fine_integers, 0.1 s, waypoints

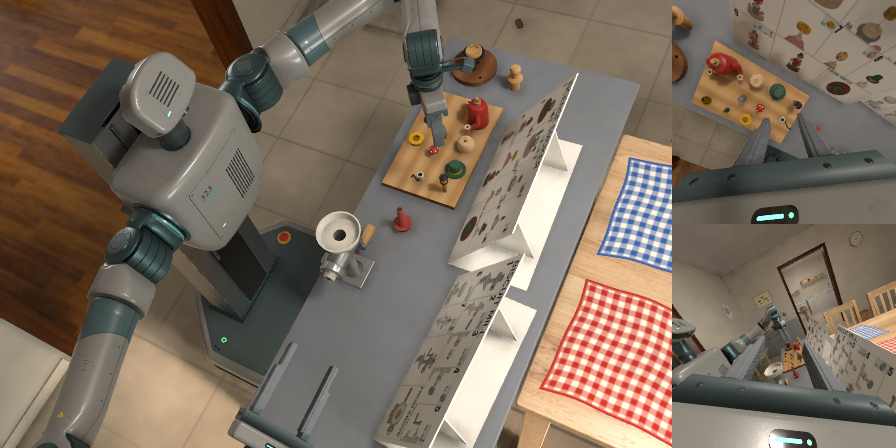R 543 -295 1189, -1 100 0, 84 1 -55, 70. L 475 336 980, 6 -5 -100, 62 -78 8, 50. Base. Camera 925 -473 2275, -37 34 -86, 87 46 -19
54287,-29519,118950,-14263,-7789,-7658,6971,47548,33575,98012,29001,10072,595,5006,0,0,0

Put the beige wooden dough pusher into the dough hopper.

54327,-29576,118912,-14306,-7644,-7552,6971,48979,42425,95920,29021,10689,532,5006,-2,12,4
